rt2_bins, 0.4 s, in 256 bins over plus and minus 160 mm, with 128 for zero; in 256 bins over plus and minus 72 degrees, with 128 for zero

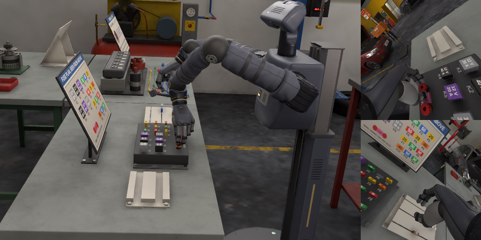R 480 -320 983, 0 0 -100, 100 -7 0, 23, tips 14 28 124, 24 66 125, 6 65 125, -10 40 66, -22 39 60. L 461 54 886, 0 -1 -100, 19 -98 1, 20, tips 15 -32 124, 24 -66 125, 6 -67 126, -10 -40 66, -21 -39 59. Base. Camera 657 1615 1554, -12 -93 -35, -99 11 5

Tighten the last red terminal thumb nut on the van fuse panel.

0 128 128 128 128 128 128 195 128 128 128 128 128 128 128 128 128 128 128 128 128 128 128 128 128 128 128 128 122 250 129 120 126 127 133 127 128 132 127 128 128 124 129 127 125 128 128 128
